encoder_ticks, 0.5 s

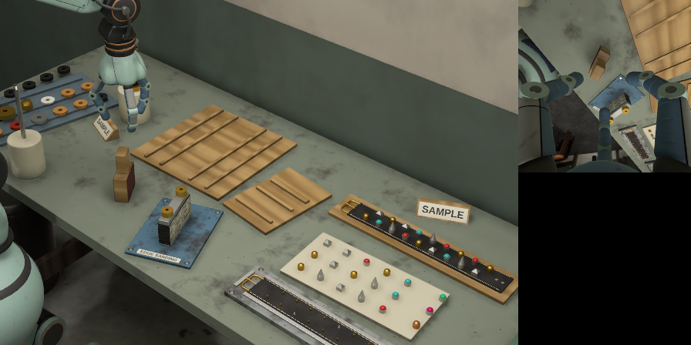R joints 21 -16 123 4 63 36, 271 -101 190, -1 -1 -100, 52 -85 0, 66, tips 0 -41 146, 36 21 146, -36 20 146. Torso joints 147. Base. Camera -756 -1235 1133, 65 49 -58, 62 -78 2
2289,1863,3450,2092,2760,2459,66,0,-41,146,36,21,146,-36,20,146,147,0,0,2048

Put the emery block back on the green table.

done
